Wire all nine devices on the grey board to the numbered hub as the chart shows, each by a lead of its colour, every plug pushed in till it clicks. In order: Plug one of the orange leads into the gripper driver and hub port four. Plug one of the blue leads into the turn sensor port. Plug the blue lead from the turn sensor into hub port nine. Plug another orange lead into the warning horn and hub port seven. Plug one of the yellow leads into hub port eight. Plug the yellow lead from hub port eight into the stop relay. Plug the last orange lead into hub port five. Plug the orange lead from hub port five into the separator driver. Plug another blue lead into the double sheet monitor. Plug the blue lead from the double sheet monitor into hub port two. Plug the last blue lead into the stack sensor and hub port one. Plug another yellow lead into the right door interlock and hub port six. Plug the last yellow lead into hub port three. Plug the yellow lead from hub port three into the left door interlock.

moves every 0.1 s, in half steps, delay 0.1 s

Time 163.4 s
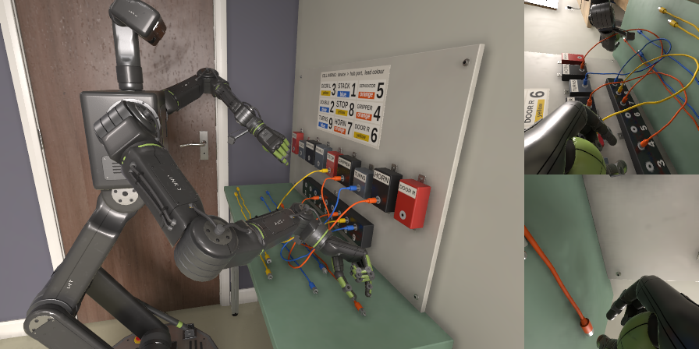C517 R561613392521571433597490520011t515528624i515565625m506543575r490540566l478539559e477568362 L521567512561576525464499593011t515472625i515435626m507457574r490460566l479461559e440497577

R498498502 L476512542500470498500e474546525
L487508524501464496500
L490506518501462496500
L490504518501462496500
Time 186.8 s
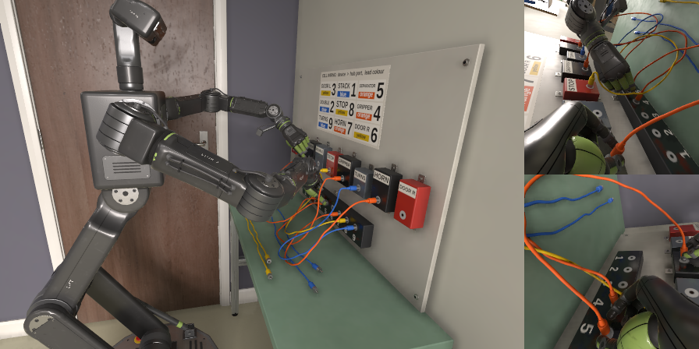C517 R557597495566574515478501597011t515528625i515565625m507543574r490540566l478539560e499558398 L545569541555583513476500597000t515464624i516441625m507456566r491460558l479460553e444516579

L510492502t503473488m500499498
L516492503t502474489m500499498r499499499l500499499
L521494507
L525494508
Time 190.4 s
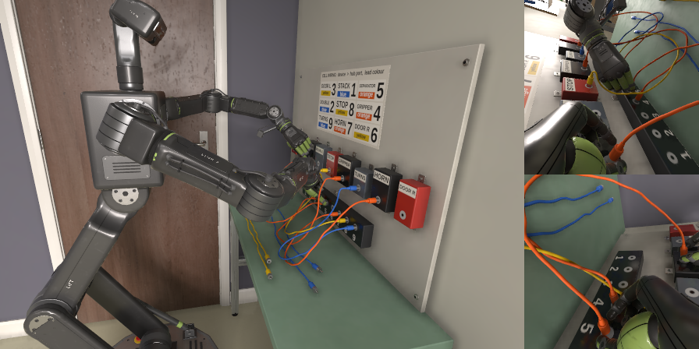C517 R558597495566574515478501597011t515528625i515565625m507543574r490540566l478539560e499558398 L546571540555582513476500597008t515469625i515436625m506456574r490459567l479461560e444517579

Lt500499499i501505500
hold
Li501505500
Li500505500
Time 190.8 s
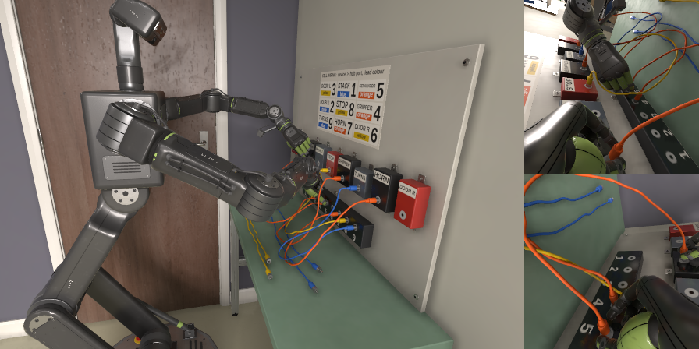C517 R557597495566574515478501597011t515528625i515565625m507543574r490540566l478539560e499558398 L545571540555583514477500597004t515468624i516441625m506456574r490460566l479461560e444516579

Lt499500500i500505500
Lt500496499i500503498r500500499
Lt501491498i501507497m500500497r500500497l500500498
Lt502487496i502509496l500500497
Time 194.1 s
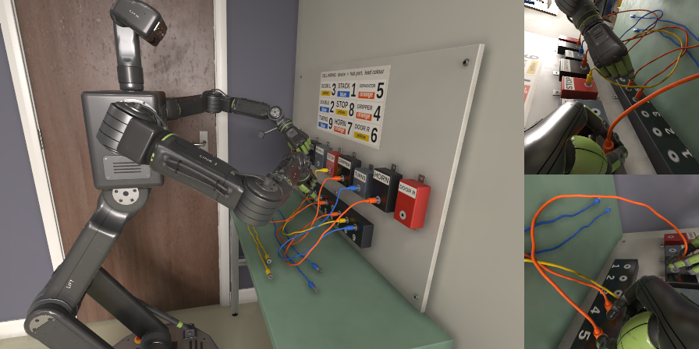C517 R548592493565574514478500598011t515528625i515565625m507543574r490540566l478539560e498558393 L547571540556582513477500597000t524457622i520449625m507455563r490457556l478458551e445517578

R410454482500518500500 L475504494t493499500i500506498
R415456486500528498500 L471508494t494500500i501504498m500500501r500500501
R424460483500534498500 L469514493500500500500m500501502l501501501
R431462481502536498500 L469520491500500498500r500501502l501501502e481498510
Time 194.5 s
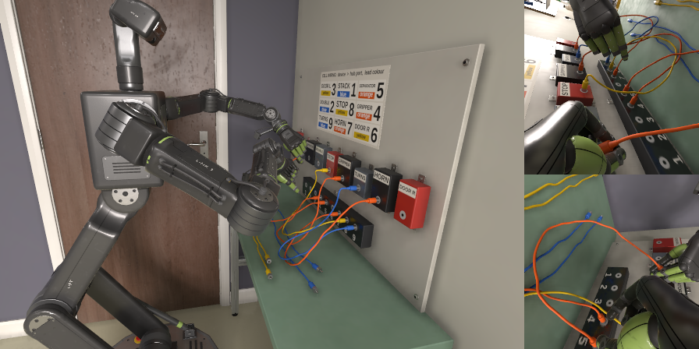C517 R530583489568573505493500600011t515528625i515565625m507543574r490540566l478539560e496561389 L541573539555582514477500597000t521458623i517448625m507455563r490457556l478458551e442516580

R446466466502538498500 L472528490499500496500m500501502
R472474443500538498500 L477534493497500493500
R495486427500538498500 L483540494497500493500
R511492421500538498500 L489542495499500494500
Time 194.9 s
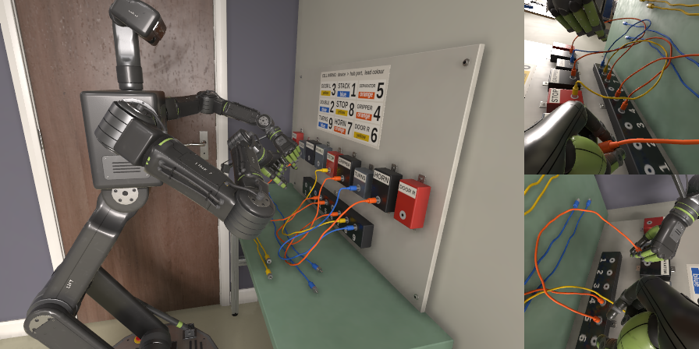C517 R521577480568573488520498598011t515528625i515565625m507543574r490540566l478539560e494565391 L536580538558581513476502597000t520459623i517448625m507456565r490458558l478459553e438518583

R517496422500538498500 L493542494499500494500
R519496422501536496500 L493542496497498493500
R519496422499536496500 L494542499498500491500
R519496420498538498500 L494542499500500492500
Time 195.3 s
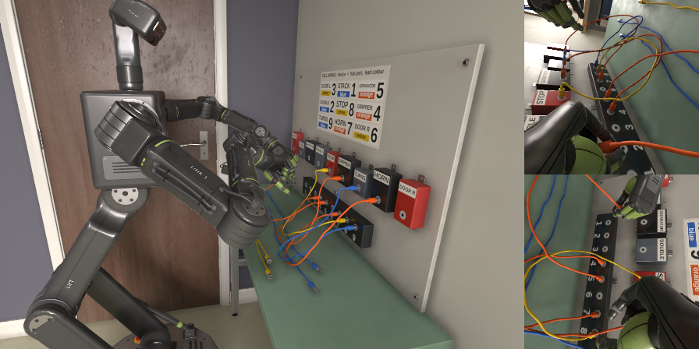C517 R525576463564572471545496589011t515528625i515565625m507543574r490540566l478539560e492566384 L535589537562578512476504597000t520459623i517448625m507456566r490458558l478459553e437524584

R521496423500538498500e494492470 L495544497499500494500e500530498
R521496423500536498500 L497542497497500493500e498536498
R521494421500536498500 L497542497497500493500
R520494420500536498500 L494542499500500492500
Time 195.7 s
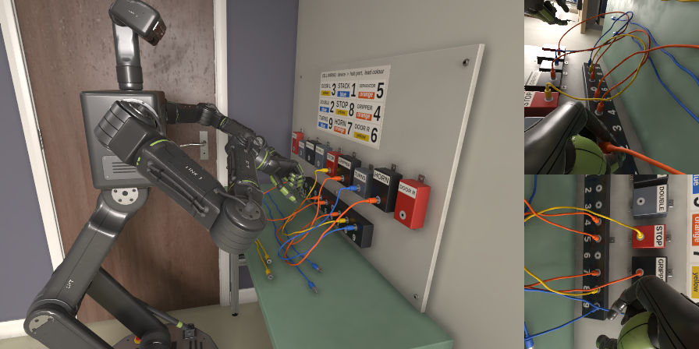C517 R529575445555571455567494574011t515528625i515565625m507543574r490540566l478539560e490565377 L534599537565575511476507597000t519459623i517448625m507456566r490458558l478459553e436531584

R519496422501536496500 L494542499500500492500i501505499
R519496422501536496500 L496542499497500493500
R521496421500536498500 L497540497
R522494419500536498500 L497538497
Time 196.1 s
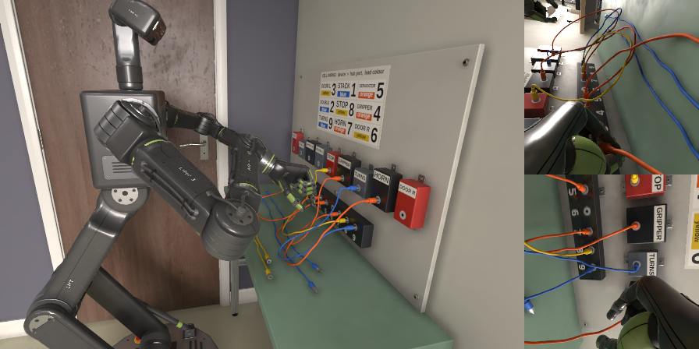C517 R533575428542571444584492553011t515528625i515565625m507543574r490540566l478539560e487564371 L534609537569572510477509597000t519459623i517448625m507456566r490458558l478459553e433542583

R523494415500532498500 L498532498500500498500
R523494405500524498500 L498528498
R521494402500514498500e464468429 L498524498
R521494406500506498500e459460427 L498520498
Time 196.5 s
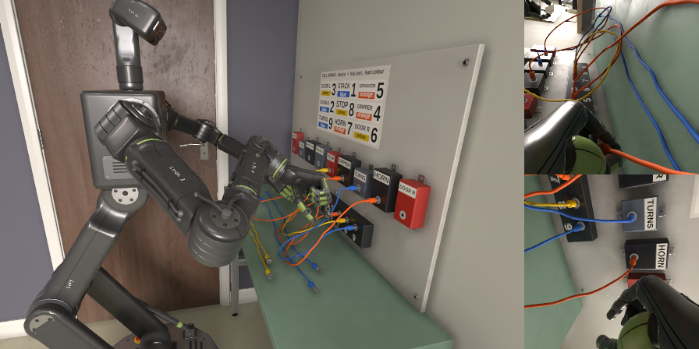C517 R538574409530571436593491534011t515528625i515565625m507543574r490540566l478539560e482561362 L534616537569571510477509597000t519460623i517448625m507456566r490458558l478459553e433549581

R517496424e460462438 L498516500i500506498
R510496443500500500500 L498510500t497497499
R505496466 L498508500i501506498
R501496486 Lt497496499
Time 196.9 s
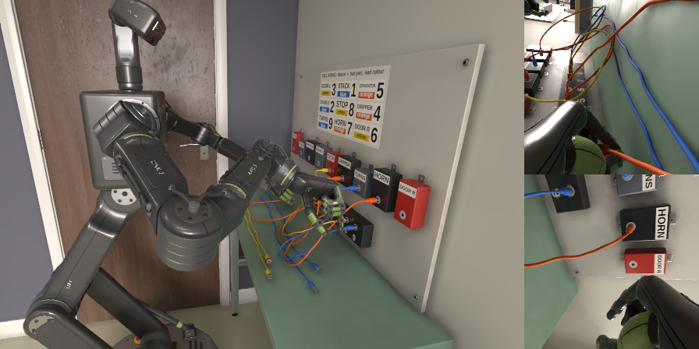C517 R541573394530571436594490533011t515528625i515565625m507543574r490540566l478539560e474553348 L533620537569571510477509597000t518460623i517449625m507456566r490458558l478459553e432553580

Lm500499499
hold
Li501506498
Lr500499499l500500499
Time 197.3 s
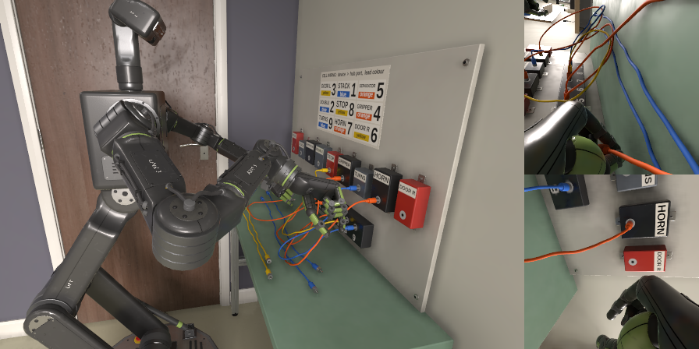C517 R541573393530571436594490533011t515528625i515565625m507543574r490540566l478539560e473552347 L534620537569571510477509597000t518460623i517449625m507455565r490458558l478459553e432553579

hold
R498498502 L498498502
L497498503
hold
hold
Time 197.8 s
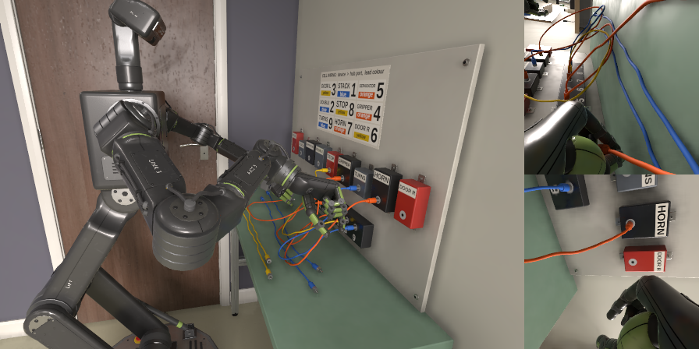C517 R541573393530571436594490533011t515528625i515565625m507543574r490540566l478539560e473552347 L534620537569571510477509597000t518460623i517449625m507455565r490457557l478459552e432554579

hold
L498504500
L498508500
L498508500
L500506500
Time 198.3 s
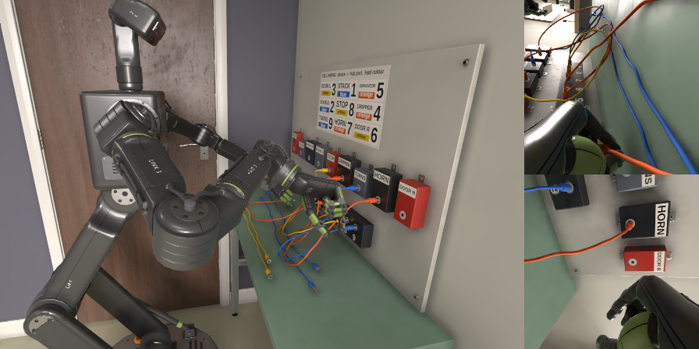C517 R541573393530571436594490533011t515528625i515565625m507543574r490540566l478539560e473552347 L533621537569571510477509597000t518460623i517449625m507455565r490457557l478459552e432555579

Lt497500500i500501499m500501502r500501502l501500502
Lt497508501i499490501m500501505r500502504l501501504
Lt497513501i498484501m500500506r500502507l501502507
Lt499512501i499486500r500500504
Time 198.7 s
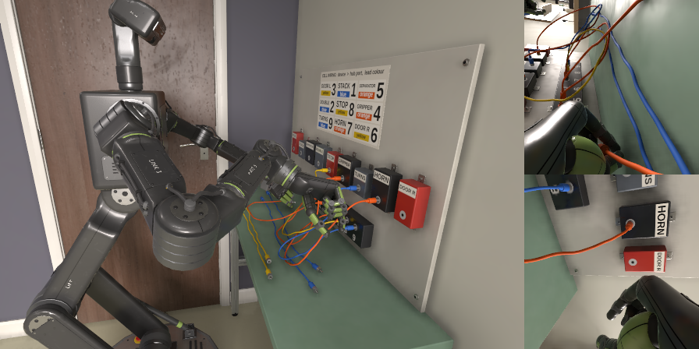C517 R541573393530571436594490533011t515528625i515565625m507543574r490540566l478539560e473552347 L534622537569571510477509597000t516462624i516447625m507456567r490458559l479459554e432556579

Lm500499503r500499503
Lt500503500r500500502
Lm500500502l500500501
hold
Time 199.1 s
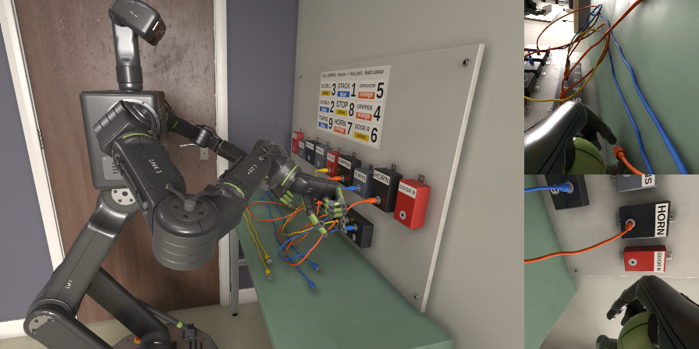C517 R541573393530571436594490533011t515528625i515565625m507543574r490540566l478539560e473552347 L534622537569571510477509597014t515473625i515433625m507455572r490459565l479461559e432556579

Lr500501501
Lm500501501
hold
hold
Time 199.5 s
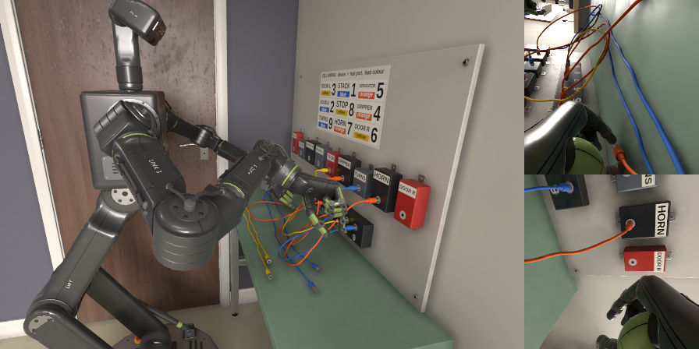C517 R541573393530571436594490533011t515528625i515565625m507543574r490540566l478539560e473552347 L534622537569571510477509597014t515474625i515433625m507456573r490460566l479461560e432556579

hold
hold
L498498502500508500500
L497498503500518500500
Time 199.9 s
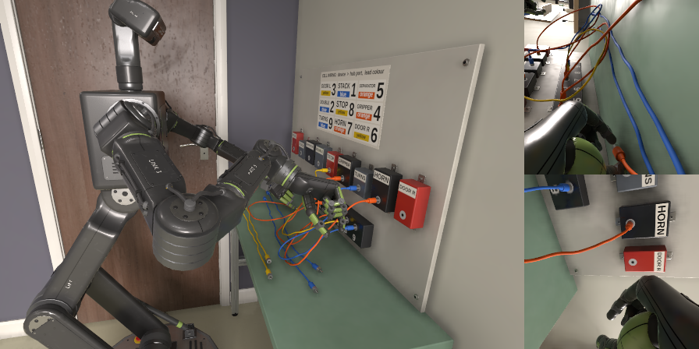C517 R541573393530571436594490533011t515528625i515565625m507543574r490540566l478539560e473552347 L534622537569571510477509597014t515474625i515433625m507456574r490460566l479461560e432556579

L499498504500528498500
L499498504500532498500e516516485
L501498506500534498500
L501496506498536500500
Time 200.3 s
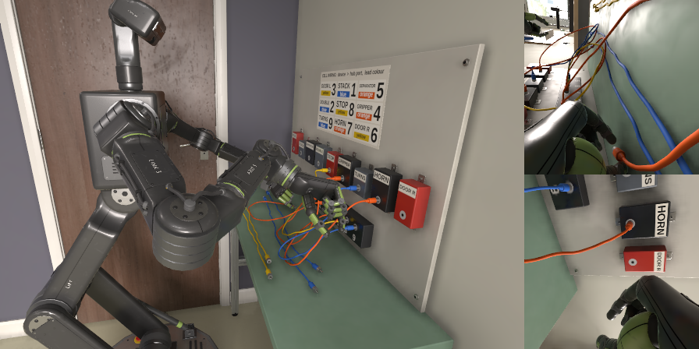C517 R541573393530571436594490533011t515528625i515565625m507543574r490540566l478539560e473552347 L534622538570571497495509599014t515474625i515433625m507456574r490460566l479461560e433560576

L499498506498534500500
L501498506500530498500t500498500
L499502504500520500500t500494499i500505499r500500499l500500499
L500502502500510500500t500499500i499500500r500499500l500499500
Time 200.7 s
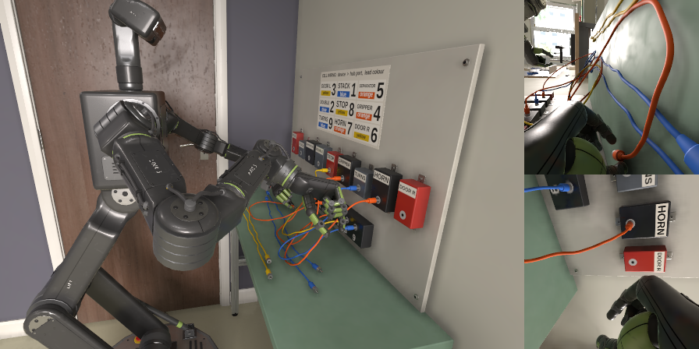C517 R541573393530571436594490533011t515528625i515565625m507543574r490540566l478539560e473552347 L534622538568570479520510598014t515473625i515433625m507456574r490460566l479461560e439561572

L498502500t500496499i500504499r500500499l500500499
Lt501502500i500499500r500500501l500500501
hold
hold
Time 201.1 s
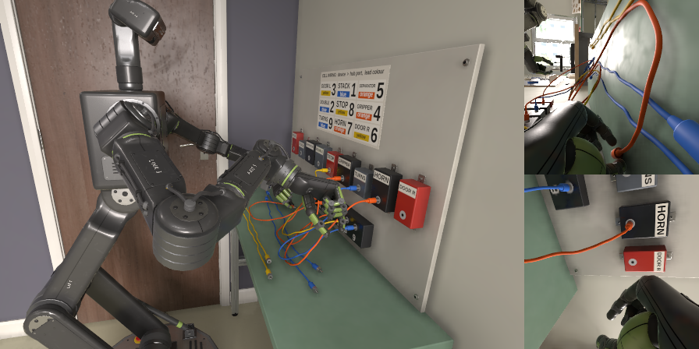C517 R541573393530571436594490533011t515528625i515565625m507543574r490540566l478539560e473552347 L534623538567570476524510597009t514470624i515436625m507456574r490460566l479461559e441561570

L498500500
L500502500t501497501i500503501l500500499
hold
Lt501497500i500504500
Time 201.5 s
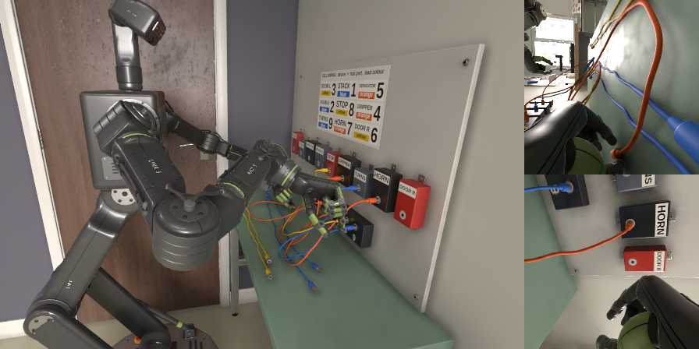C517 R541573393530571436594490533011t515528625i515565625m507543574r490540566l478539560e473552347 L534623538567570477524509597009t514470624i515436626m507456574r490460567l478461560e441562570

Lt502495500i501506500
Lt502495500i501506500
Lt502495500i500502500
Lt502496499i500505498r500500499
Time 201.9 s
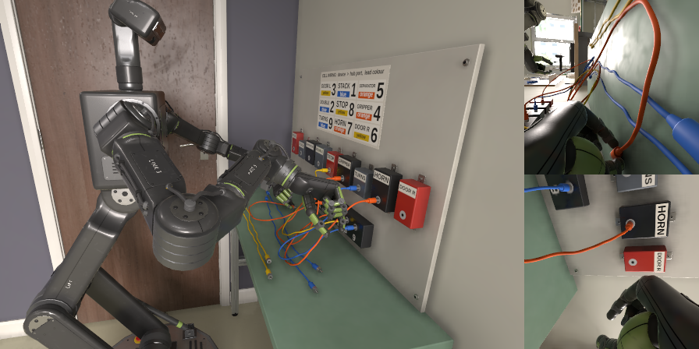C517 R541573393530571436594490533011t515528625i515565625m507543574r490540566l478539560e473552347 L534623538567570477524509597004t513467625i516440626m507456574r490460567l478461559e441562570

Lt503491497i501509496m500500498r500500497l501500498
Lt503487495i502513495m500500497
Lm500500497r500500497l501499497
Lt503487496m500500497r500500497
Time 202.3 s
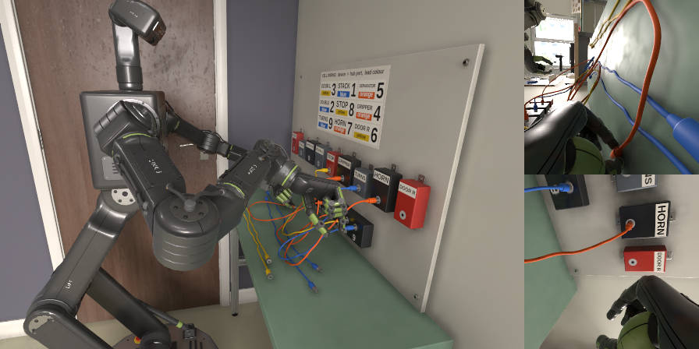C517 R541573393530571436594490533011t515528625i515565625m507543574r490540566l478539560e473552347 L534623538567570477524509597002t513466624i516442625m507456572r490460564l479461558e441562570

Lm500500497r500500497l501500498
Lm500500497r500500497l500500498
hold
L498496500m500500497r500500497l500500498
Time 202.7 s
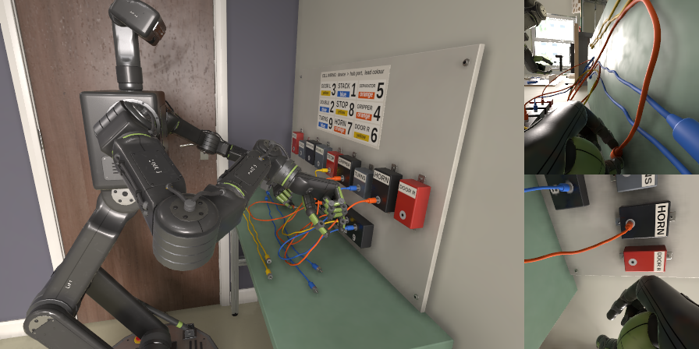C517 R541573393530571436594490533011t515528625i515565625m507543574r490540566l478539560e473552347 L534623538567570477524510597002t513466624i516442625m507456568r490460561l479460555e441562570

L498492500
L496486501t503489497i501510497m500500497r500499497l500499498
L494478501t502493498i501506498m500500497
L492464500t502495499i501505499m500499498r499498499
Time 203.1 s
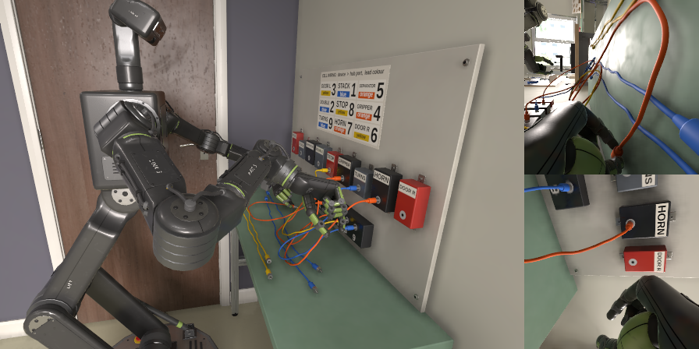C517 R541573393530571436594490533011t515528625i515565625m507543574r490540566l478539560e473552347 L534622538567570477524510597002t514465624i516442625m507456565r490460558l479460552e441561571

L492450500t501495499m499500500e491472523
L492432498502492500500m500500502r500499501l500500501
L491418496504480501500
L491414494506472501500
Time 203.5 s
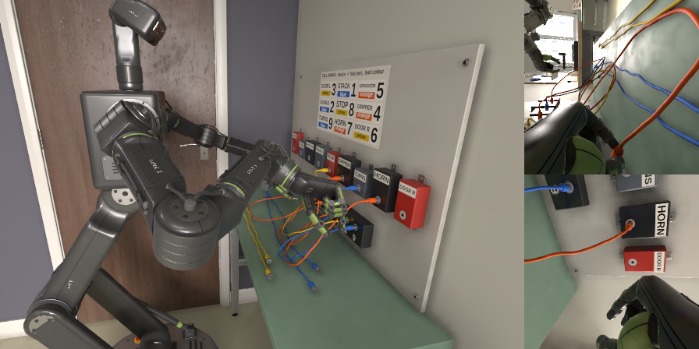C517 R541573393530571436594490533011t515528625i515565625m507543574r490540566l478539560e473552347 L533610538568571480519508598002t515466624i516441626m507456565r490458558l478459552e437556576

L491416494506470499500
L495414493506468499500e475432531
L497416493506466499500
L499414494506466499500t500494498i501507498
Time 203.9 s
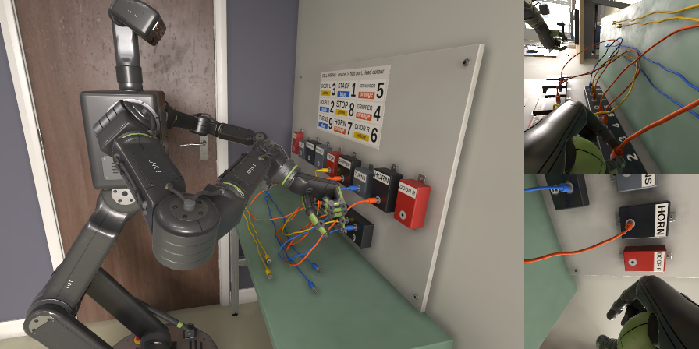C517 R541573393530571436594490533011t515528625i515565625m507543574r490540566l478539560e473552347 L532592538571571500497503600003t515466624i516441626m507456566r490458558l478459553e430543584

R498498500 L501416496504468501500i501506498
L514418503502478500500
L525430509500490500500e515466497
L528448512500496500500t500495499
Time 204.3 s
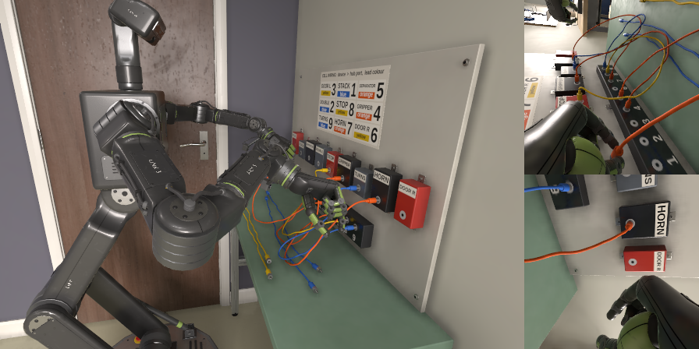C517 R541573393530571436594490533011t515528625i515565625m507543574r490540566l478539560e473552347 L534575538569570515478500598002t514466624i516441626m507456566r490458558l478459553e429530587

L522466513
L513482507
hold
hold
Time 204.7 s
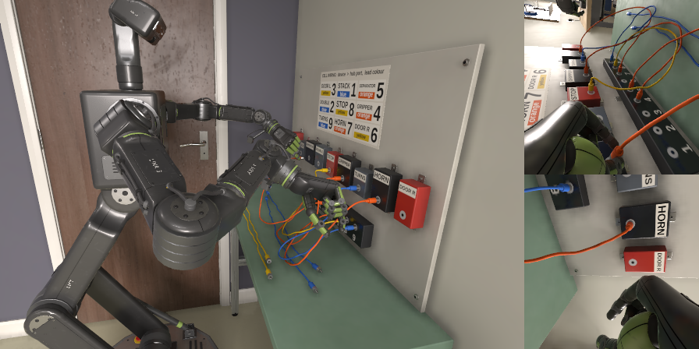C517 R541573393530571436594490533011t515528625i515565625m507543574r490540566l478539560e473552347 L539569540569571516477500597003t514466624i516441625m507455566r490458558l478459553e432527586

hold
hold
L505498497500488502500
L511498494499478506500
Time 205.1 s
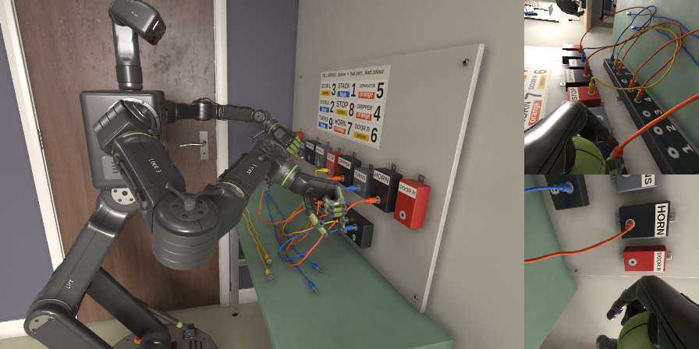C517 R541573393530571436594490533011t515528625i515565625m507543574r490540566l478539560e473552347 L539569541569571517476500597003t514466624i516441625m507455566r490458558l478459553e432527586

L514496491499478506500t500494498
L514494493499482504500
L511496498500488502500
L508498502
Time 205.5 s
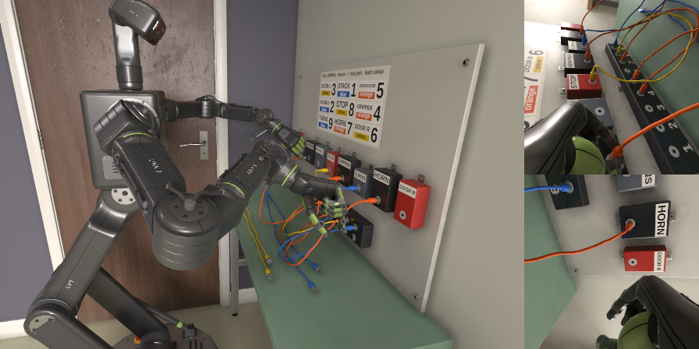C517 R541573393530571436594490533011t515528625i515565625m507543574r490540566l478539560e473552347 L542569539563573526462500593002t514466624i516441625m507455566r490458558l478459553e436524584

L505498503499500504500
L504496501498500510500
L506494501496500518500
L508494502495500521500
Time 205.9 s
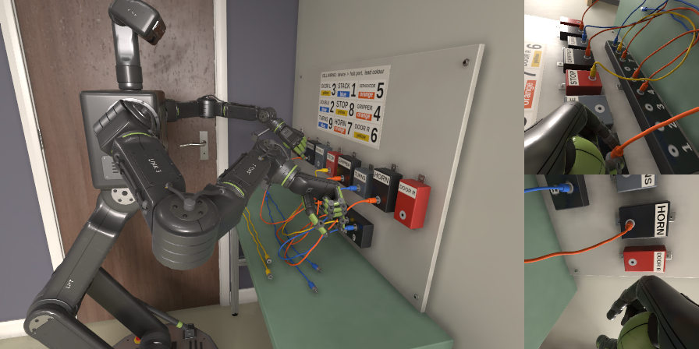C517 R541573393530571436594490533011t515528625i515565625m507543574r490540566l478539560e473552347 L543569540559577526461499592002t514466624i516442625m507455566r490458558l478459553e439524583

L506494501497500516500t501493498i501507498
Lt501491497i501509497m500500499r499499499l500499499
Lt501490497i501510497m500500498
Lt500489497i501511496r500499498
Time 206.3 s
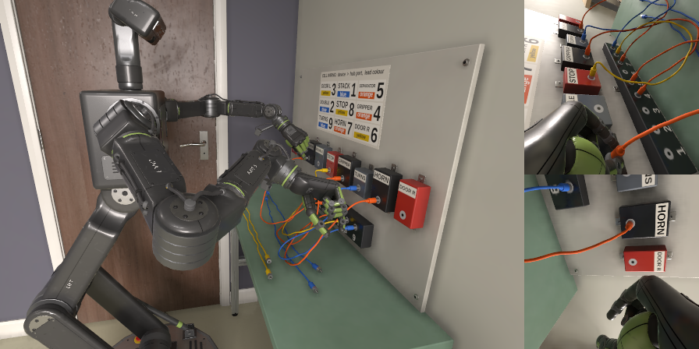C517 R541573393530571436594490533011t515528625i515565625m507543574r490540566l478539560e473552347 L544568540551583524461497592002t514466624i516442625m507455565r490458558l478459552e443523580

Lt501488497i502512496m500500498l501500499
L503496503
L507496504l500500499
Lt501487496
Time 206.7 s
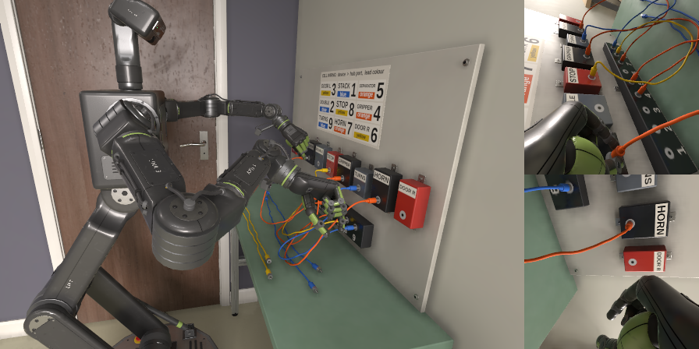C517 R541573393530571436594490533011t515528625i515565625m507543574r490540566l478539560e473552347 L544568540551582524461497592001t514466624i517443625m507455563r490457556l478458551e443523580

hold
hold
L503500503
L505498503
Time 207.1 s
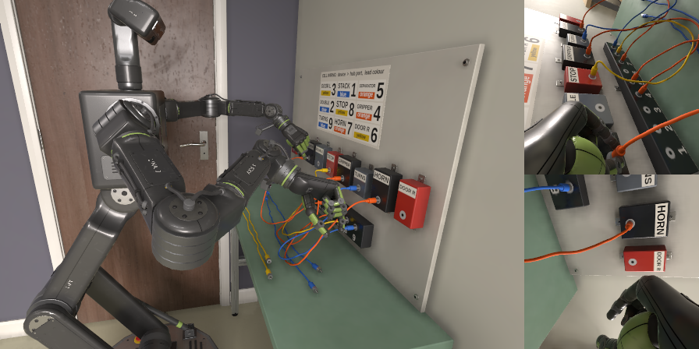C517 R541573393530571436594490533011t515528625i515565625m507543574r490540566l478539560e473552347 L544568540551583524461497592001t514466624i517443625m507455563r490457556l478458551e443523580

L505498503
hold
Lt502495498i500505498
Lt502499500i499502500m499500501r500500501l501500501
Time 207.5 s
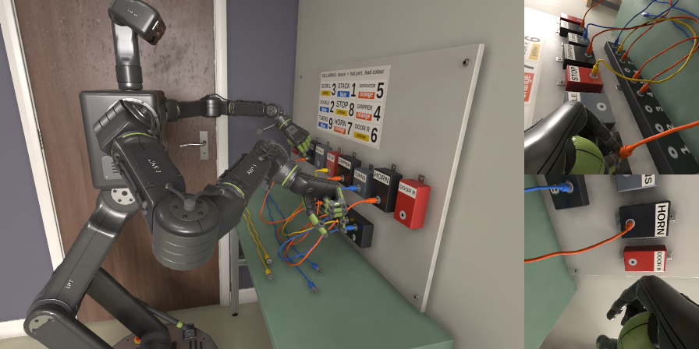C517 R541573393530571436594490533011t515528625i515565625m507543574r490540566l478539560e473552347 L546568540551582524461497592000t514459622i518448624m507455563r490457556l478458551e444523580

Lm499500503r500501502l501501502
Lr500501503l501501503
Lt501500502i499495501m500501510r500503509l501502508
Lr500502508
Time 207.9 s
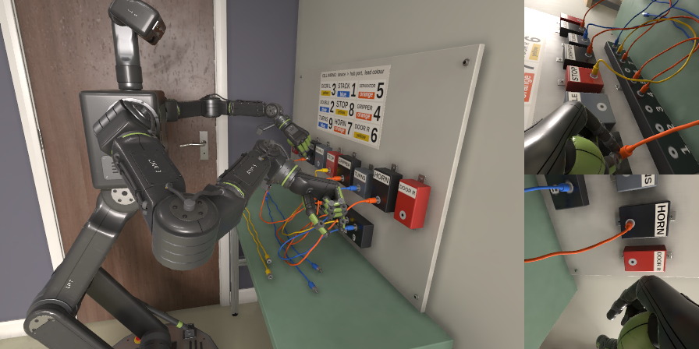C517 R541573393530571436594490533011t515528625i515565625m507543574r490540566l478539560e473552347 L546568540552582524461497592000t514460623i517448624m506456566r490458559l479459553e444523580

L498500502t501499501i499495501l500501505
Lt501508501i499493501
Lt502516500i499492500m500500501
Lt502518500
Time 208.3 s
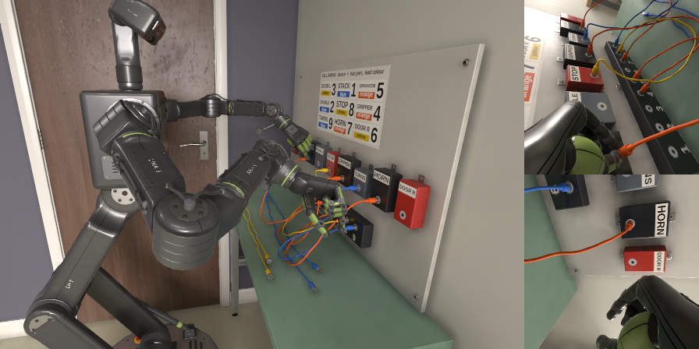C517 R541573393530571436594490533011t515528625i515565625m507543574r490540566l478539560e473552347 L546567540551582524461497592000t514462624i516440626m506456574r490460566l479461560e444523580

Lt501510500
Lt500501500i500498500
L498498500t499497500
hold
Lt500498500
Lt500499500
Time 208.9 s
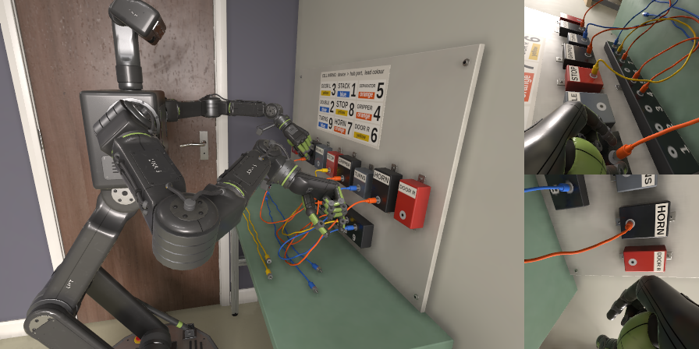C517 R541573393530571436594490533011t515528625i515565625m507543574r490540566l478539560e473552347 L546568540552582524461497592011t515472624i515435625m506457575r490460566l479461560e444523580

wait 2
L495502503498510500500
L491508504496520499500
L490510506496522499500
L491508504497520497500
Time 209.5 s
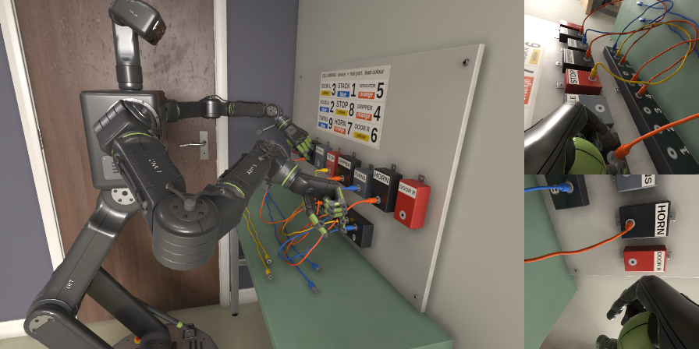C517 R541573393530571436594490533011t515528625i515565625m507543574r490540566l478539560e473552347 L545569540553582520468498595011t515472624i515435625m506457575r490460566l479461560e443525580

L493504503497514497500
hold
hold
hold
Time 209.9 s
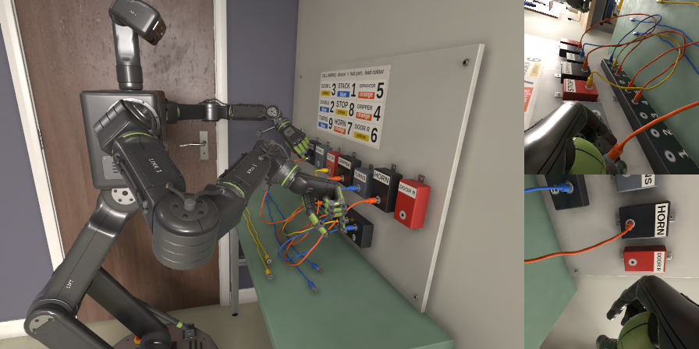C517 R541573393530571436594490533011t515528625i515565625m507543574r490540566l478539560e473552347 L544570541556582512478501597011t515472624i515435625m506457575r490460566l479461560e442528581

hold
hold
L497500497502498500500
L497500495t500495500i500504500
hold
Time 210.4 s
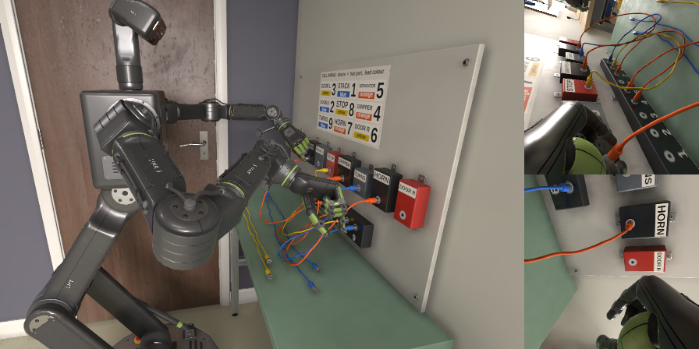C517 R541573393530571436594490533011t515528625i515565625m507543574r490540566l478539560e473552347 L544571541556582513477500597011t515472624i515435625m506457575r490460566l479461560e442528580

Lt500495500i500504500
Lt500496500i501505500
Lt500501500
Lt500501500i501505500
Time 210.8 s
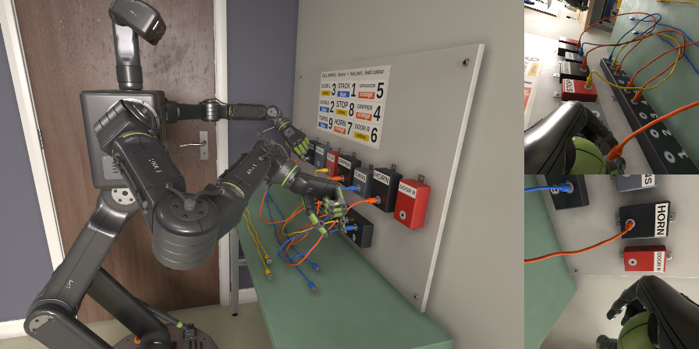C517 R541573393530571436594490533011t515528625i515565625m507543574r490540566l478539560e473552347 L544570540556582513477500597004t515467625i516440626m506457574r490460566l479461560e442528580

Lt500496499i500503499
Lt501490497i501507497m500500497r500500498l500500498
Lt501485495i501511495r500500497
Lt501487496m500500497l501500497
